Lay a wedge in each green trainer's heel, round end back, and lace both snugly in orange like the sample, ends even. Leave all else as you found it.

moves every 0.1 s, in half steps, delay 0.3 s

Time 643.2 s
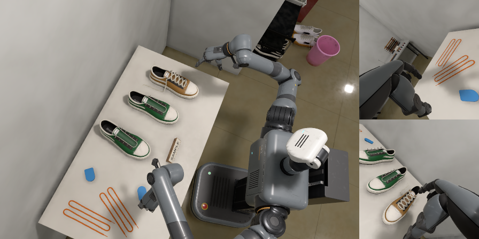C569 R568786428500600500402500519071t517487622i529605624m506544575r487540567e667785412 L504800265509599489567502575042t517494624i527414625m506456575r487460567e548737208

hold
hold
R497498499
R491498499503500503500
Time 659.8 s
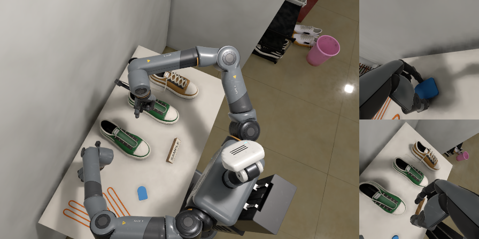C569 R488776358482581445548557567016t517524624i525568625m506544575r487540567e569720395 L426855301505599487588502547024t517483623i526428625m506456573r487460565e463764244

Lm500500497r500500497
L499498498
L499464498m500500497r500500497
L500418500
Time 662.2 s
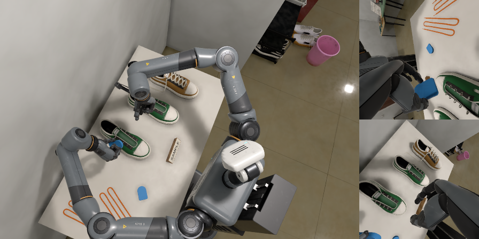C569 R487785355482581445548557567016t517524624i525568625m506544575r487540567e566723395 L466800329540565564430476568024t517482624i526429625m506455563r486457556e463753238

R502500499 L557516531507436469500
L557520531507438469500
L538516522507458478500
L514508508503482492500
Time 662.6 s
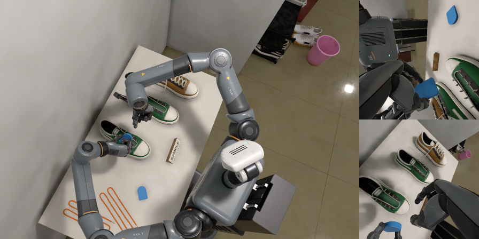C569 R486792352482581445548557567016t517524624i525568625m506544575r487540567e563725395 L476802336522556580406491533024t517482624i526429625m506455563r486457556e465759224

hold
L500502500
hold
hold
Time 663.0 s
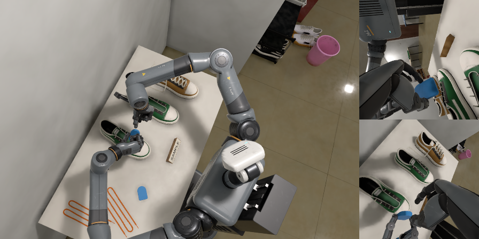C569 R486791352482581445548557567016t517524624i525568625m506544575r487540567e563725395 L481804340508552585400502508024t517482624i526429625m506455563r486457556e467763219

hold
L503502501
hold
L502500499
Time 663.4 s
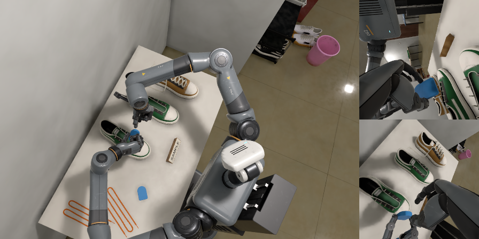C569 R486791352482581445548557567016t517524624i525568625m506544575r487540567e563725395 L482804340508552585400502508024t517482624i526429625m506455563r486457556e467763219

hold
hold
R498516490498500501500
R495530481495502504500
R494534479495502504500
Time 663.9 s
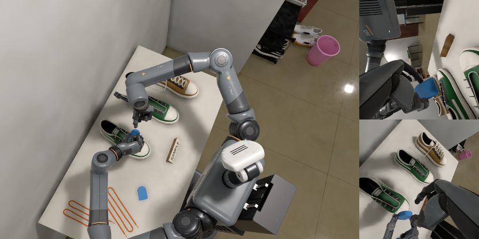C569 R486792352481581445548557567016t517524624i525568625m506544575r487540567e563725395 L482804340508552585400502508024t517482624i526429625m506455563r486457556e467763219

R495530481e489506498
R495524482498500501500e487502494
R497518486
R499512492
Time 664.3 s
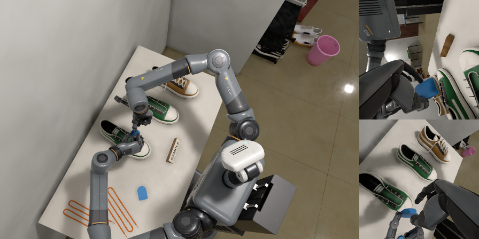C569 R484799347479579442547559565016t517524624i525568625m506544575r487540567e561728395 L482804340508552585400502508024t517482624i526429625m506455563r486457556e467763219

hold
hold
hold
Rt500507500i500495500
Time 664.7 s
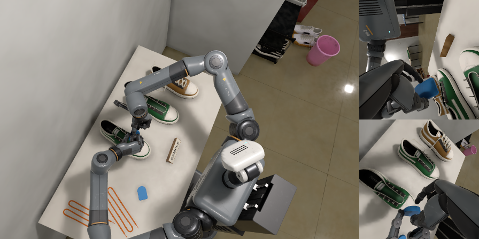C569 R484801346479579442547560565016t517524624i525568625m506544575r487540567e560728394 L482804340508552585400502508024t517482624i526429625m506455563r486457556e467763219

hold
Rt500507500i500494500
Rt500506500i500494500
Rt500506500i500494500
Rt500505500i500494500
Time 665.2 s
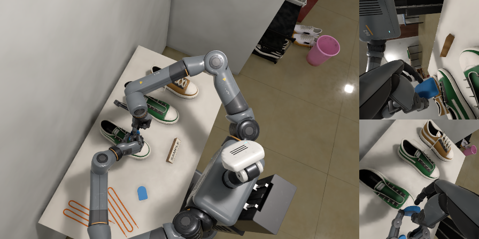C569 R484801346479579442547560565006t517531624i525563625m506544575r487540567e560728394 L482804340508552585400502508024t517482624i526429625m506455563r486457556e467763219

Rt500502500i500494500
Rt500505498i500495498m500500499r500500499
Rt501509497i500492497m500500497r500500497
Rt501513495i499490495
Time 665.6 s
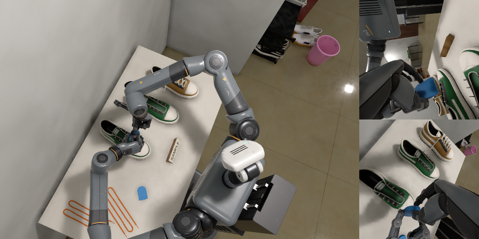C569 R484801346479579442547560565001t517534625i524559626m506544575r487540567e560728394 L482804340508552585400502508024t517482624i526429625m506455563r486457556e467763219

Rt501512496m500500497r500500497
Rt502512497i499489496m500500497r500500497
Rm500500497r500500497
Rm500500497r500500497
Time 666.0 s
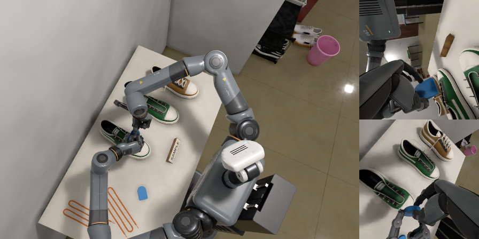C569 R484801346479579442547560565000t516535623i524558625m506544572r487540564e560728394 L482804340508552585400502508023t517482624i526429625m506455563r486457556e467763219

hold
Rm500500497r500500497 Lt501495499i500505499
Lt500499500i500501500
Lt500501500i500499500
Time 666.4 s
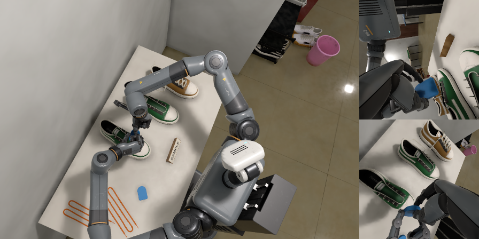C569 R484801346479579442547560565000t516536624i524558625m506544569r487540560e560728394 L482804340508552585400502508024t517482624i526429625m506455563r486457556e467763219

Rm500500497r500501498 Lt500501500i500499500
Lt500502500i500498500
Lt500503500i500498500
Ri499488496m500501498r500502499 Lt501508500i501491500m500501504r500502504
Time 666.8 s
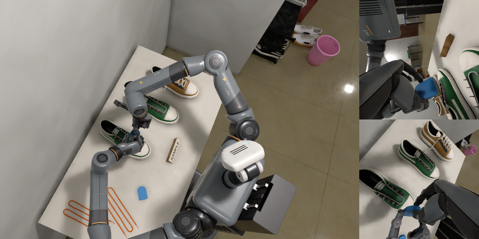C569 R484801346479579442547560565000t516536624i524558625m506544566r487541558e560728394 L482804340508552585400502508026t516484624i526427625m506455563r486457556e467763219

Lt501506500m500500506r500503506
Lt500504500m500499507r500502507
Lm500500506r500501506
L500492489m500500505r500500505
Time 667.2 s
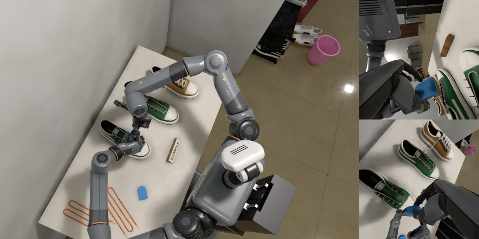C569 R484801346479579442547560565000t516536624i524558625m506545563r486543556e560728394 L482804340508552585400502508036t517490624i527419625m506456566r487459559e467763219

L497480469t500499500m500501504
L493474455501502502500
L492476452501508504500
R483504507504486500500 L485488461504516509500m500500501
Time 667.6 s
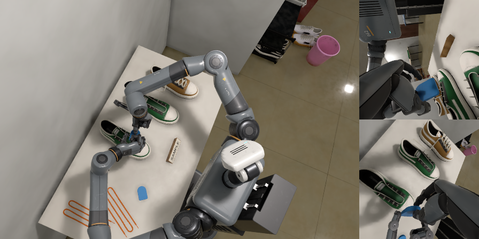C569 R484801346479579442547560565000t516536624i524558625m506545563r486543556e560728394 L481802337508552585400502508038t517491624i527417625m506456573r487460566e468761216

R454516520511462500500 L477506473505530519500
R432526529517444500500 L469518482508540527500
R424530530518440502500 L465524488510546531500
R427528526518440502500 L465524488509548533500
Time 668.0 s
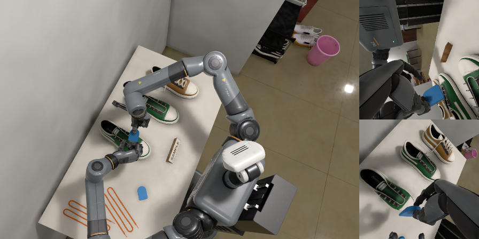C569 R480802348487581443538557573000t516536624i524558625m506545563r486543556e555729392 L479799328514550585402493520037t517490624i527417625m506456575r487460566e470758212

R430526525520438501500 L467524487509548535500
R430524525520438501500 L470524488509548535500
R428526526520438501500 L468524489509548533500
R428528526519438504500 L466524490509548533500
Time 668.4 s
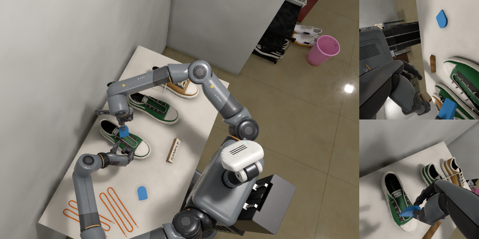C569 R465808354511588454501546589000t516536624i524558625m506545563r486543556e542734383 L472805325532549581420468551037t517490624i527417625m506456575r487460566e467759220

R428530526519438504500 L466524490509548535500e491484531
R446522521516452502500t504511496i499488495 L468524489509546535500
R476510509 L470522488509546535500
R496502501503494501500 L470522488509548535500
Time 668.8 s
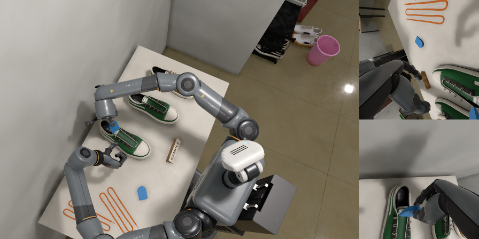C569 R450814361528593476459534585000t516536624i524558625m506545563r486543556e532741373 L465810322547554570454447571037t517490624i527417625m506456575r487460566e465758228

L470520490509548533500
R500498500501500502500 L478516493508536525500
L490508495505518513500
L497502497501504504500
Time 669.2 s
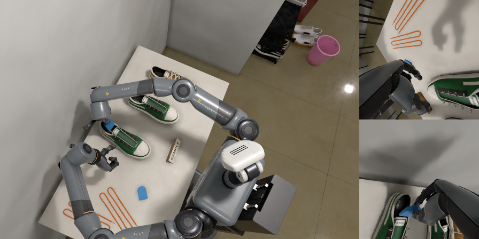C569 R447816362530594482451531581000t517535624i524557625m506545563r486543556e531742371 L458815319555562556497435576037t517490624i527417625m506456575r487460566e464756231

hold
hold
R500522500503498503500
R499546498507496506500
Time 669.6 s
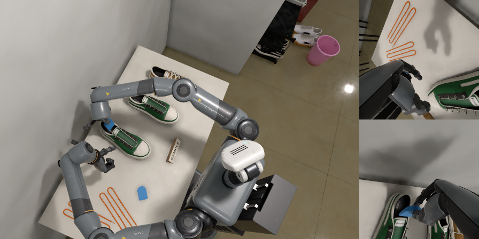C569 R447816362529594482451531582000t517535624i524557625m506545563r486543556e531742371 L457817318556564553506433574037t517490624i527417625m506456575r487460566e464755231

R501556497504496505500
R501552497
R506546498
R506540498
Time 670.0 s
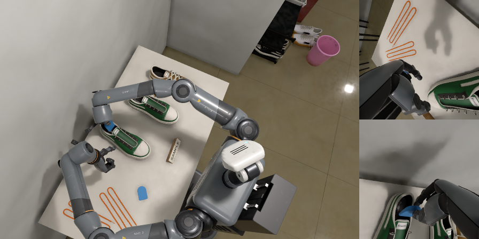C569 R447823362527595486448527581000t517535624i524557625m506545563r486543556e530745371 L457817318556564553506433574037t517490624i527417625m506456575r487460566e464755231

R506532498
R507526495
R505522496
R506522498
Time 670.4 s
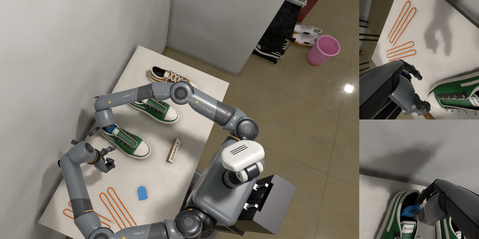C569 R448833362527595486448527581000t517535624i524557625m506545563r486543556e530749371 L457817319555564553506433574037t517490624i527417625m506456575r487460566e464755231

hold
R502504499
hold
hold
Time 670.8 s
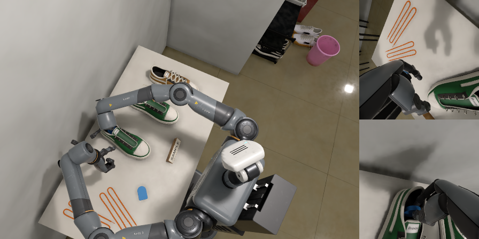C569 R449837361527595486448527581000t517535624i524557625m506545563r486543556e530751371 L457817319555564553506433574037t517490624i527417625m506456575r487460566e464755231

R500500500
R500504500
R500506500
R500506500
R500498500
hold
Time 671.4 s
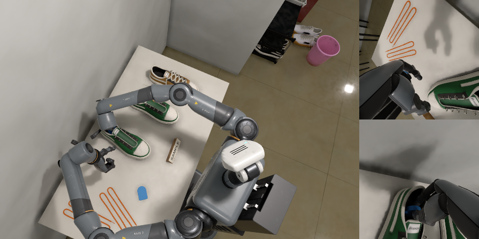C569 R449838361527595486448527581000t517535624i524557625m506545563r486543556e530751371 L457817318555564553506433574037t517490624i527417625m506456575r487460566e464755231

hold
hold
hold
hold
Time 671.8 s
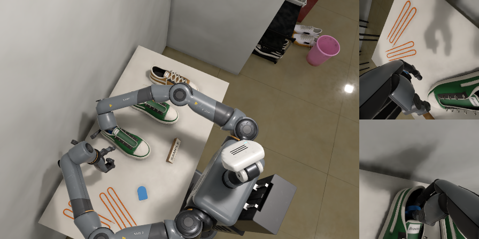C569 R449837361527595486448527581000t517535624i524557625m506545563r486543556e530751371 L457817319556564553506433574037t517490624i527417625m506456575r487460566e464755231

Rt501506499i499494498
Rt500501500i500499500
Rt500499500i500501500
Rt500499500i500502500
Rt500498499i500502499
Rt500498500i500502500
Rt500495500i500505500m500499504r500499503
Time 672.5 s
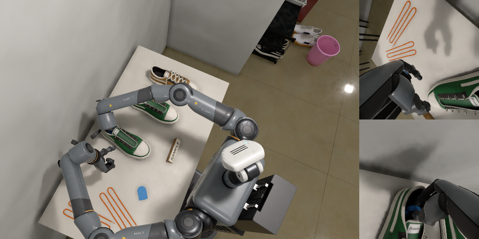C569 R449837361527595486448527581002t517533624i525559625m506545563r486543556e530751371 L457817318555564553506433574037t517490624i527417625m506456575r487460566e464755231

Rm500500506r500499505
Rm500500506r500499505
Rm500500506r500499505
Rm500500505r500499505
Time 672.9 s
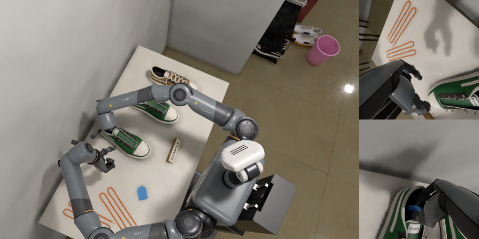C569 R449837361527595486448527581007t516530624i525563625m506544565r487542558e530751371 L457817318555564553506433574037t517490624i527417625m506456575r487460566e464755231

Rm500499505r500499504
R500498500503500501500r500499503
R498494501504500505500
R496490501505500509500
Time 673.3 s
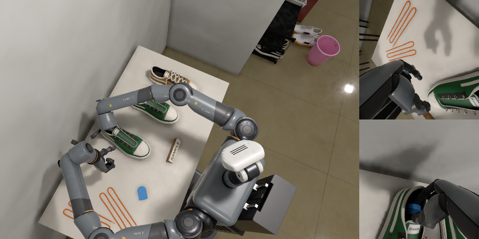C569 R449837361527595486448527581009t516529624i525565625m506544572r487541564e530751371 L457817319555564553506433574037t517490624i527417625m506456575r487460566e464755231

R495486504508500514500
R495482504508500516500
R495476504508500514500
R496470501506500510500
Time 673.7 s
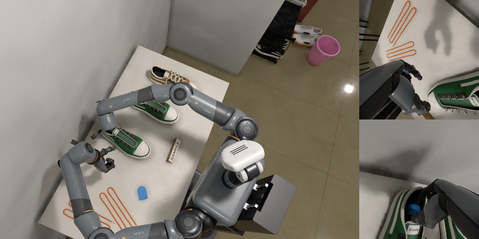C569 R448836361522597489447521582009t516528624i525565625m506543575r487540566e530748371 L457817318556564553506433574037t517490624i527417625m506456575r487460566e464755231

R499460496505500507500
R501450487
R504440477
R505436468
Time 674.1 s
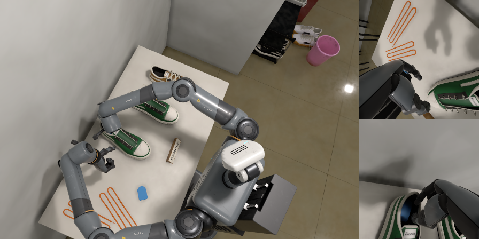C569 R447830362512599494445512583009t516528624i525565625m506543575r487540566e532742373 L457817319556564553506433574037t517490624i527417625m506456575r487460566e464755231

R507436467
R505448474
R503474486
hold
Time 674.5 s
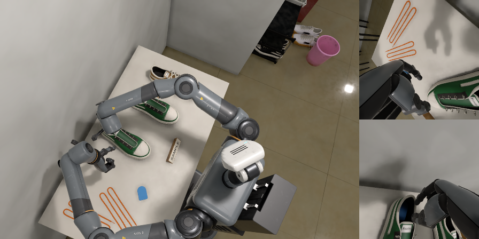C569 R447816356512599495445511583009t516528624i525565625m506543575r487540566e533735372 L457817318556564553506433574037t517490624i527417625m506456575r487460566e464755231

hold
hold
hold
B500500502
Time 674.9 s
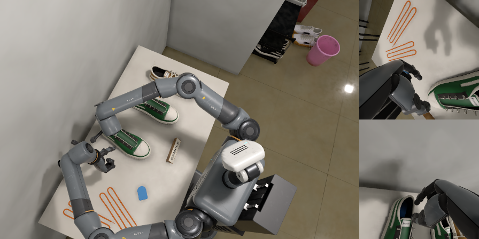C569 R448812354512599495445511583009t516528624i525565625m506543575r487540566e534733371 L457817318556564553506433574037t517490624i527417625m506456575r487460566e464755231

B501500507
B502500516
B503500527
R499500496 L499500496 B504500536
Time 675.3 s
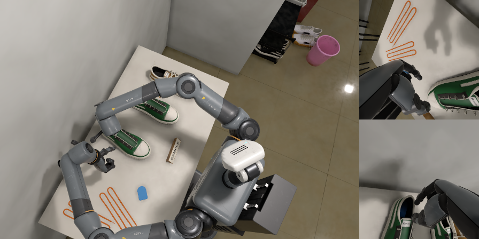C569 R447812353512599495445511583009t516528624i525565625m506543575r487540566e533733371 L457817318555564553505433574037t517490624i527417625m506456575r487460566e464755231

B505500543
R499498496 B506500550
R499498498 B507500557
L500500500 B508500563
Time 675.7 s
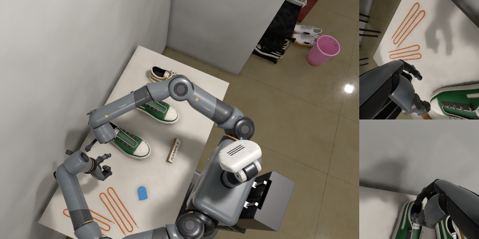C569 R438812338513599496435511576009t516528624i525565625m506543575r487540566e522733366 L451817303549564559497433575037t517490624i527417625m506456575r487460566e468755220

R499500498 L499500498 B508501569
B509501574
L501500497 B509501578
L501500497 B510501580
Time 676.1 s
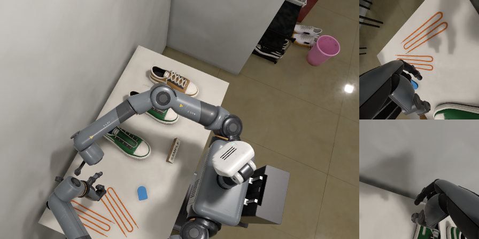C569 R427812314513599498424511564009t516528624i525565625m506543575r487540566e504733355 L446817283538564567484434573037t517490624i527417625m506456575r487460566e478755201

B510501582
B510501583
B510501582
B510501581
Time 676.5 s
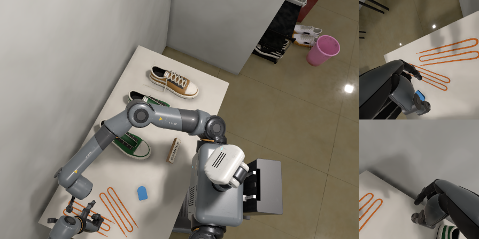C569 R419812277513599501411511544009t516528624i525565625m506543575r487540566e484733335 L445817251521564574467433567037t517490624i527417625m506456575r487460566e495755180

B509501579
B509501576
B509501571
B508501565
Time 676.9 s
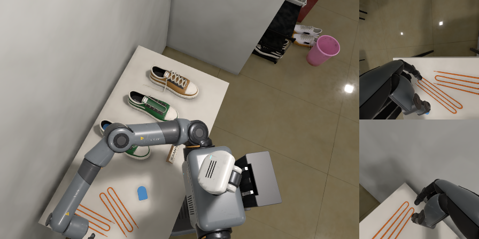C569 R420812239512599505403511521009t516528624i525565625m506543575r487540566e469733311 L451817220503564577452433557037t517490624i527417625m506456575r487460566e518755163

B507501559
B506501553
B505501546
L499498503 B505501539
